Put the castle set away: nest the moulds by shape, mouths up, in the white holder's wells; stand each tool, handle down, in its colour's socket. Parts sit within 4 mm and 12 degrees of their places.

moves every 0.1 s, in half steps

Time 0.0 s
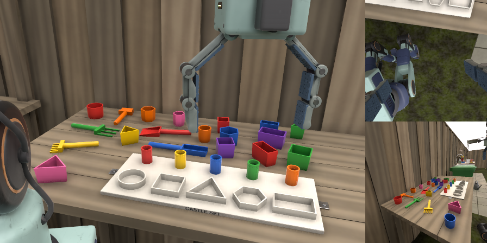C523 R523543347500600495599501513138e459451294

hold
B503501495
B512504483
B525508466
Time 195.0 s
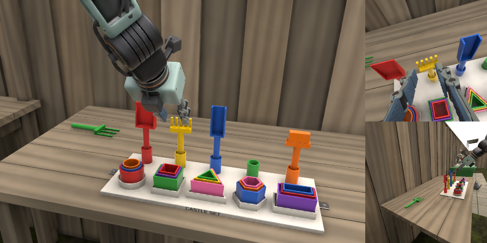C523 R496565420520570568596499474040e438452331

R461398538499500502500
R444418555
R433436566
R425460573499504511500
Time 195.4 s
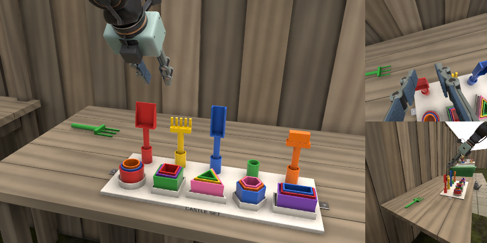C523 R484546431519571568596499474040e425449325

R423476575498510521500
R426490576494518539500
R428500576490526555500
R431508575488532561500
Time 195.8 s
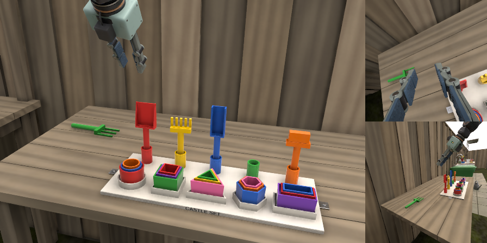C523 R468543448508577563589523461040e427450333

R431512575484534562500
R433516572482536561500
R433520572480536562500e520536588
R433528572477536560500e519544592
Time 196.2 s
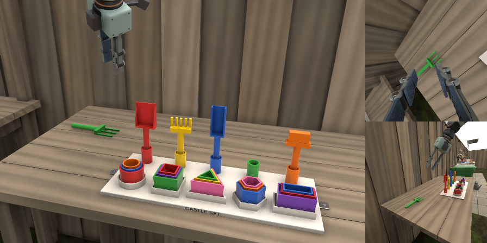C523 R453547464485584552558550436040e433457351

R433536572474536557500e523554591
R438548569471538554500
R443556563469536554500
R449568556467536553500
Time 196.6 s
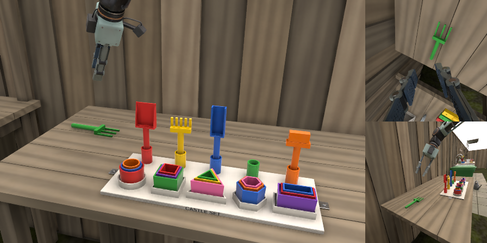C523 R439556479463584540516548414040e438471371

R458580551462536552500
R464590543459534548500
R472596535459532547500
R482598526465528539500
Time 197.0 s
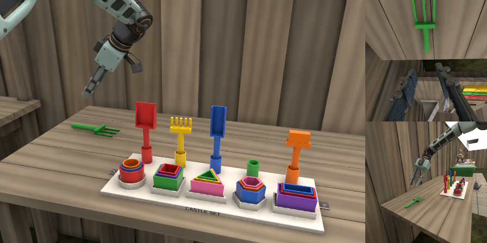C523 R432573487444578528483523404040e444495390

R490598517473522528500
R494578508484512517500
R497556505494506508500
R501530502499502502500
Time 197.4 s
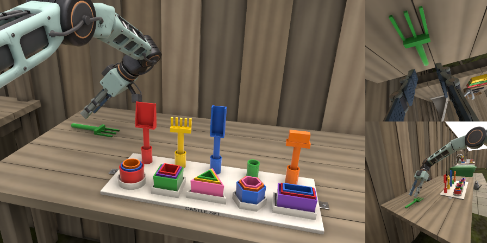C523 R429593490433571522468500405040e448514396

hold
R502502499
hold
R500500500
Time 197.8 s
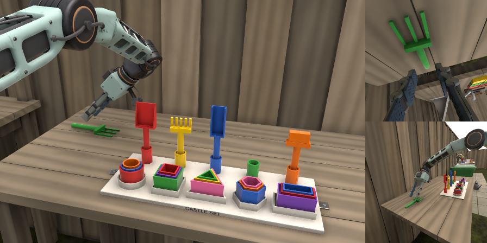C523 R430595490433570523468500405040e448515397

R499510502
R495526504
R495536504499502498500
R499536502
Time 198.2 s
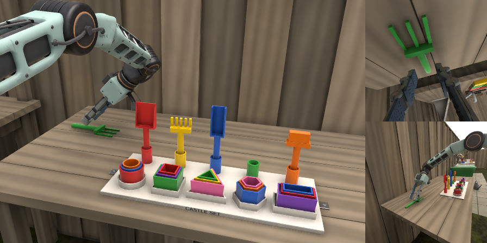C523 R429599491433571523468500405040e448518397

R501530502
R500522500
R500512500
hold
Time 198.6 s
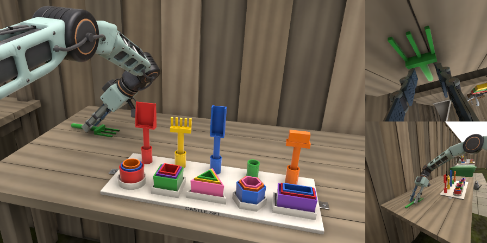C523 R429604491434571523467500406040e448521398

hold
R500498500500500500460
hold
R500500500
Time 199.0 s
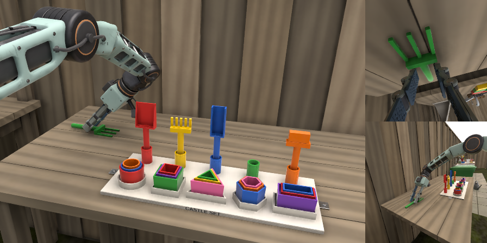C523 R429604491434571523467500406030e448521398

hold
hold
hold
hold
hold
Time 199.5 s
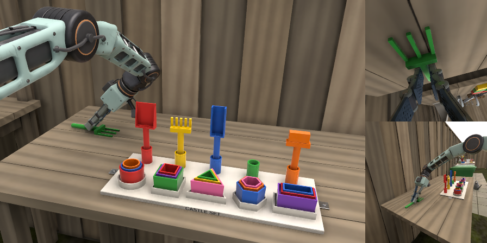C523 R429604491434571523467500406014e448521398

R500478500
R500452500502500499500
R501420498507496496500
R505404495512492491500
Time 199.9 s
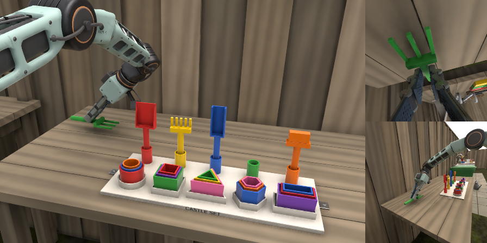C523 R429597491434571524467501405014e448513396

R509402493516488483500
R510410491521484478500
R511422489523484477500
R517426485525484477500
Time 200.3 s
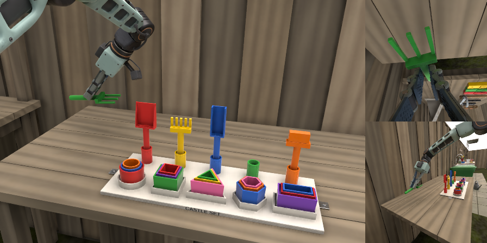C523 R431575489443576529479521404014e444494389

R520430484522482475500
R522434483520482476500
R526438480520482476500
R531440477520482474500
